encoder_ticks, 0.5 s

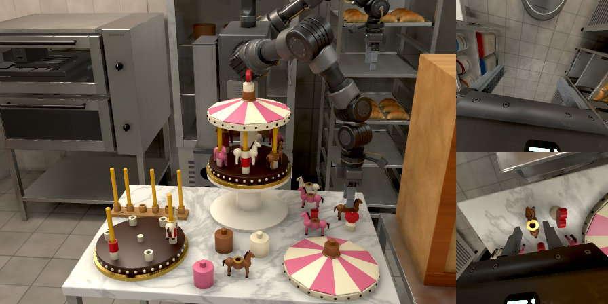R joints -48 129 -7 102 -26 14 -55, 408 -576 68, 0 0 -100, 4 -100 0, 44. L joints 131 -10 -115 70 -74 48 168, 527 -25 363, 0 0 -100, 0 100 0, 110. Torso joints 826. Base. Camera 213 -1803 755, -13 91 -40, 99 13 -2
1500,3518,1969,3206,1752,2210,1421,44,3535,1935,741,2847,1202,2598,3958,110,826,0,0,2048

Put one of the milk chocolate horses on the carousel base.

1441,3510,1994,3185,1771,2191,1421,44,3535,1934,740,2845,1202,2599,3957,110,826,0,0,2048
